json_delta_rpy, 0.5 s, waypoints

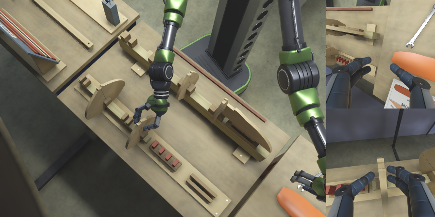R 659 295 185, 76 12 -64, 20 -98 5, 26, tips 0 -22 145, 12 22 147, -12 21 146. L 300 817 261, 11 -41 -91, -32 85 -42, 41, tips 0 29 146, 12 -29 147, -12 -29 147. Base. Camera 783 665 1424, -18 -29 -94, -84 54 -1

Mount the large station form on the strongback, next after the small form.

{"right": {"position": {"x": 5.9, "y": 0.1, "z": -11.5}, "rotation": {"roll": -0.5, "pitch": -0.2, "yaw": -0.3}, "grip": 0.10, "thumb": {"thumb_x": 0.0, "thumb_y": 7.3, "thumb_z": 0.1}, "index": {"index_x": 0.0, "index_y": -9.1, "index_z": -0.2}, "middle": {"middle_x": 0.0, "middle_y": -7.4, "middle_z": -0.1}}, "left": {"position": {"x": -0.3, "y": -0.3, "z": 0.1}, "grip": 0.32, "thumb": {"thumb_x": 0.0, "thumb_y": 0.1, "thumb_z": 0.0}, "index": {"index_x": 0.0, "index_y": 0.7, "index_z": 0.0}, "middle": {"middle_x": 0.0, "middle_y": 0.7, "middle_z": 0.0}}}
